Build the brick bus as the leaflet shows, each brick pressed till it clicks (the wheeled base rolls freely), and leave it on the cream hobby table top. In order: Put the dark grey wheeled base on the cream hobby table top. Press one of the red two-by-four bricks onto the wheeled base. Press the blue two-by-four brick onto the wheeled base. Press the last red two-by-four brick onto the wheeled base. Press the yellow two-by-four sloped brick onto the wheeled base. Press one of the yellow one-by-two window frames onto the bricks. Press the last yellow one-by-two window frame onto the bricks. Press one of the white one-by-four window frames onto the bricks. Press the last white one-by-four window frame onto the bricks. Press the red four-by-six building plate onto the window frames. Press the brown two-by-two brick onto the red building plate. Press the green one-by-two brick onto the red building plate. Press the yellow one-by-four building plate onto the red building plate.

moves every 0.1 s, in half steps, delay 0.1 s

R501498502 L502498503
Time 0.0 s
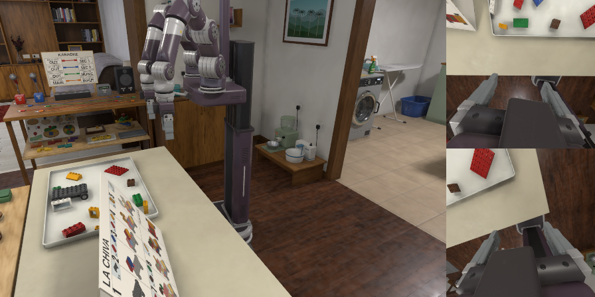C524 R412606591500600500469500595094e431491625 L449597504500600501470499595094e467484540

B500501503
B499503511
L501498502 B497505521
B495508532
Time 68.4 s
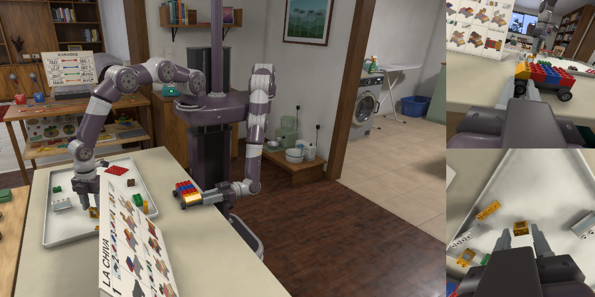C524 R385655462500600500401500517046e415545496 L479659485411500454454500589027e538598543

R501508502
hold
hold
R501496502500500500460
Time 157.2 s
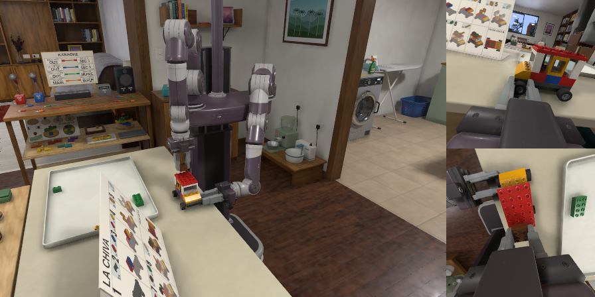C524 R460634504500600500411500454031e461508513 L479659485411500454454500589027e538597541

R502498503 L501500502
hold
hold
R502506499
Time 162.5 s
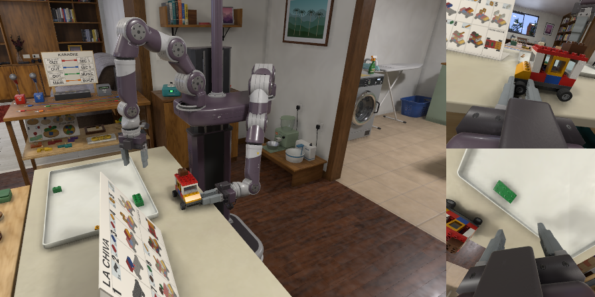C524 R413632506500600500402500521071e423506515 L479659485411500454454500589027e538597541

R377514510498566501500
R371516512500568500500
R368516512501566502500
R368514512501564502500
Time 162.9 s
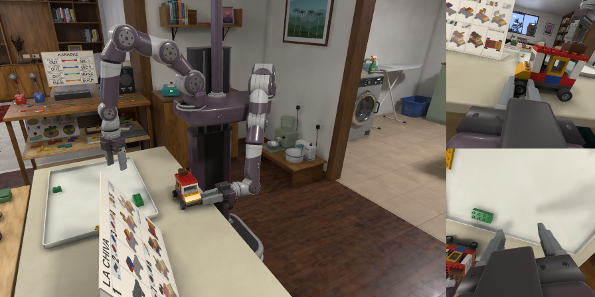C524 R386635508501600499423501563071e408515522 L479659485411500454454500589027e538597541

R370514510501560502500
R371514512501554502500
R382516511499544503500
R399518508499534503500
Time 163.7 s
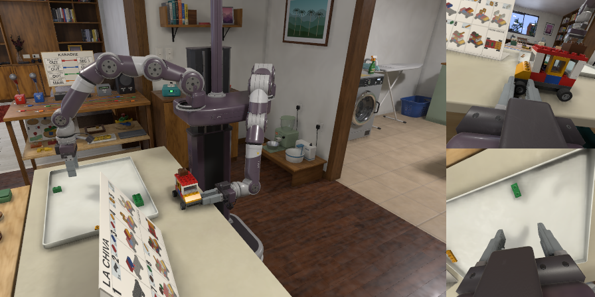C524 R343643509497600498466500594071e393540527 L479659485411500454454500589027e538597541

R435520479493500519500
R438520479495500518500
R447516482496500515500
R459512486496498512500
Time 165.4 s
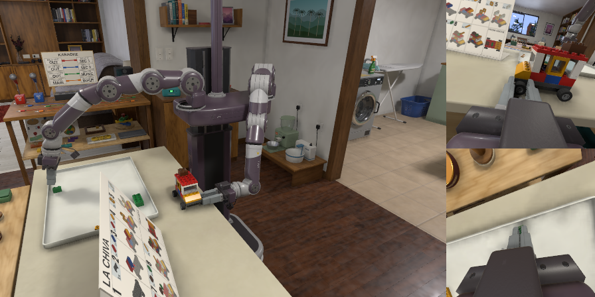C524 R324652502480598492466501594003e391559527 L479659485411500454454500589027e538597541

R501508502
R504510502
R503508501
R503506501
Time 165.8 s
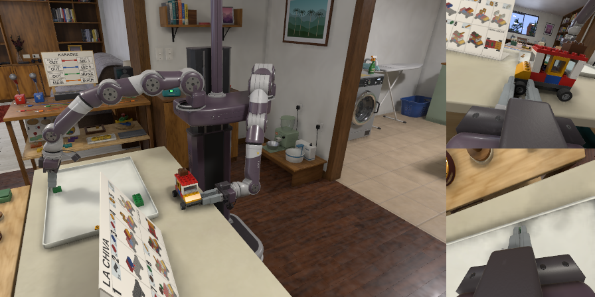C524 R324655502480598493466500594003e391562527 L479659485411500454454500589027e538597541

hold
hold
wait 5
R504500502
hold
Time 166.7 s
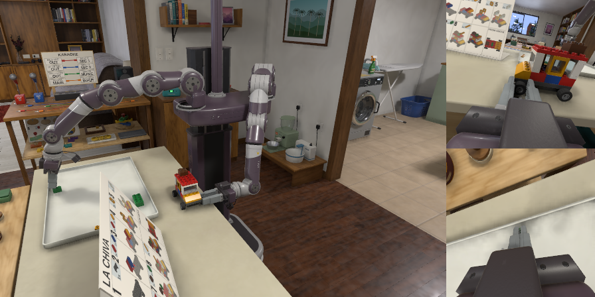C524 R324656502479598493466500594003e391562527 L479659485411500454454500589027e538598541

hold
R503500501
R506500501
R513500501
R520500501
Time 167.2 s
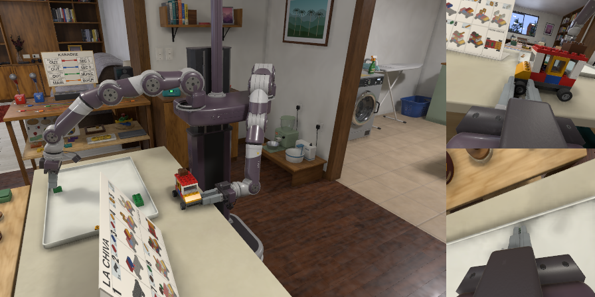C524 R325656502479598493466500594003e391561527 L479659485411500454454500589027e538598541

R526500502
R528500503
R530500502
R532500500
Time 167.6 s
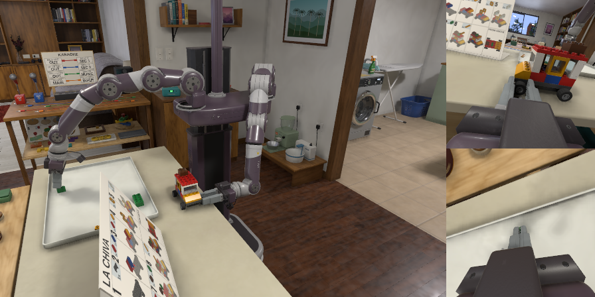C524 R330656503479598493466500594003e392555526 L479659485411500454454500589027e538598541

R533498502
R531498503
R528500503
R524500500
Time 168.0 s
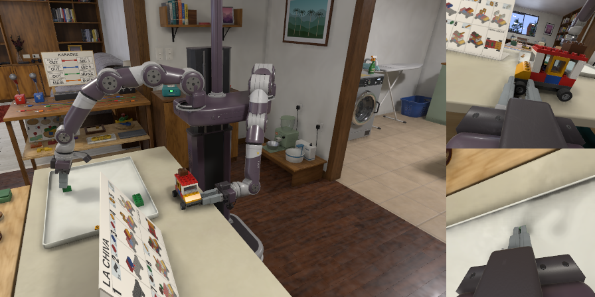C524 R336656503479598493466500594003e393550525 L479659485411500454454500589027e538598541

R523500502
R516500502
R508500502
hold
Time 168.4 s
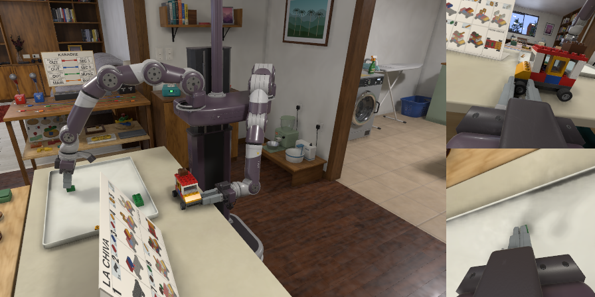C524 R339656503479598493466500594003e393548524 L479659485411500454454500589027e538598541

hold
R503490501502490499540
R504484502505476497540
R504484502511450498525
R504490502515426497500
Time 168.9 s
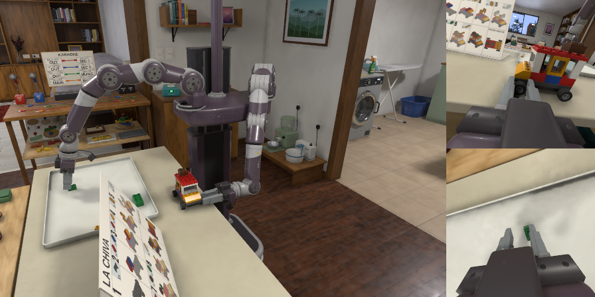C524 R340655503481598493459499591043e393547525 L479659485411500454454500589027e538598541

R506494501518414495500
R507496503517410493500
R507496503514408493500
R507498503513408494500
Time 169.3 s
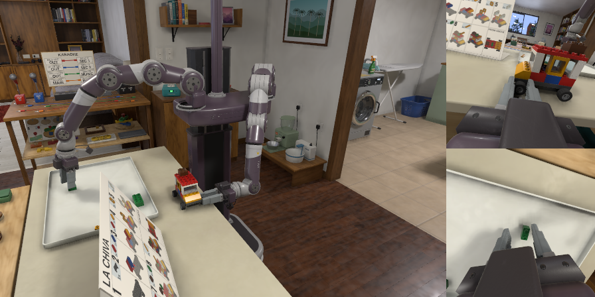C524 R341654503489599495412492546045e393548525 L479659485411500454454500589027e538597541

R507496503512410492500
R508498502509410492500
R508496502506408491500
R508498504506414491500
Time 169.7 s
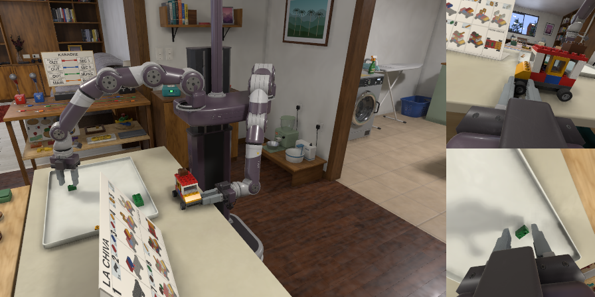C524 R342654504497600498402497482045e392551524 L479659485411500454454500589027e538598541

R505496504504446495500
R504500502501478497500
R503498501500496500500
hold
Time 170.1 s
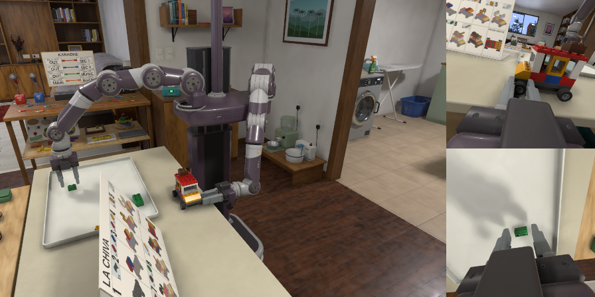C524 R343654504501600499413501450045e392553524 L479659485411500454454500589027e538598541

hold
hold
R496510515
R493522529
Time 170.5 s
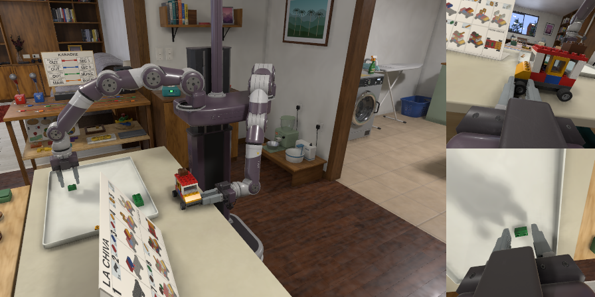C524 R343654504501600500413500451045e392553525 L479659485411500454454500589027e538597541

R495530525
R499530510
R502522503
R501510502
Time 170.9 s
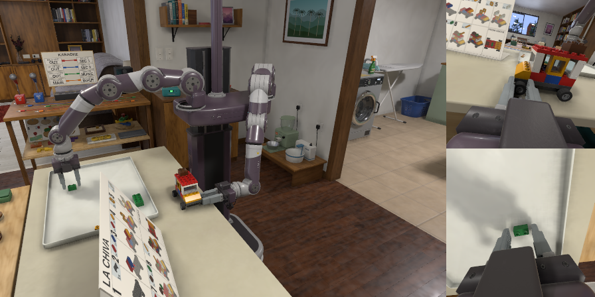C524 R341660508501600500413501451045e391559527 L479659485411500454454500589027e538597541

hold
hold
R503496501498500501460
R503496501498500501460
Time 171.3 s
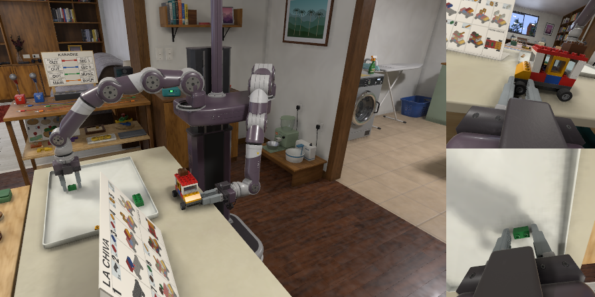C524 R341661508501600500413501451045e391559527 L479659485411500454454500589027e538598541

R501498502500500500460
hold
hold
hold
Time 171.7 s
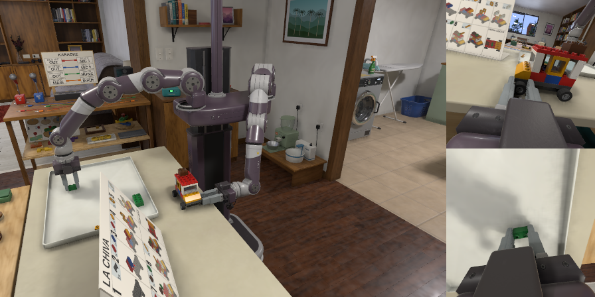C524 R341661508501600499413500451031e391559527 L479659485411500454454500589027e538598541

R503478501
R504456499
R513428498
R532414498
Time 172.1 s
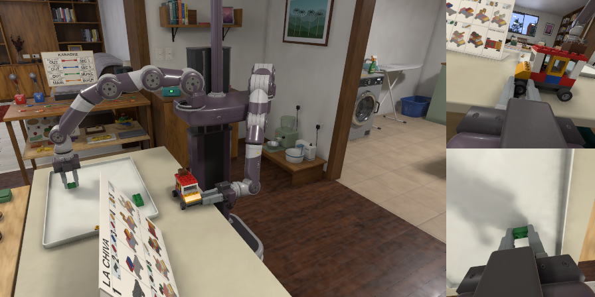C524 R342655508500600499413500451031e392550527 L479659485411500454454500589027e538598541

R570424494
R610448489
R631464484
R638470482
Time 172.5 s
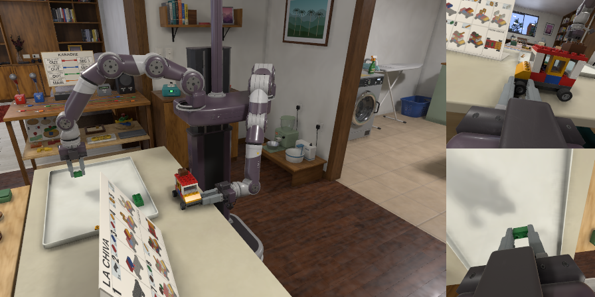C524 R358642506499600499413499451031e400528524 L479659485411500454454500589027e538598541

R639472484501502497500
R637474485
R637474485501502497500
R637474485501502497500
